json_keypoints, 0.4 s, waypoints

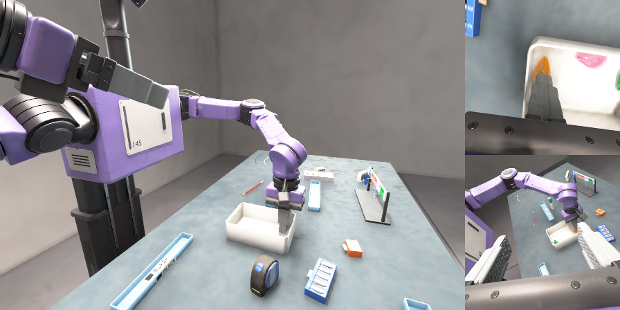R 368 -273 1228, 20 91 -36, 94 -28 -20, 94. L 535 30 852, 0 0 -100, -100 8 0, 0. Base. Camera 616 -519 1223, -37 88 -28, 92 38 -2
{"right": {"points": [343.6, -382.4, 1270.8, 314.3, -256.7, 1239.3, 421.2, -289.2, 1216.5]}, "left": {"points": [534.8, 30.0, 972.3, 524.6, 30.8, 852.3, 544.5, 29.2, 852.3]}, "base": [0.0, 0.0, 0.000]}

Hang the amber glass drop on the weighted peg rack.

{"right": {"points": [343.6, -382.1, 1270.8, 314.2, -256.5, 1239.4, 421.1, -288.8, 1216.6]}, "left": {"points": [534.3, 30.0, 946.7, 524.3, 30.7, 826.7, 544.2, 29.1, 826.7]}, "base": [0.1, 0.0, 0.000]}
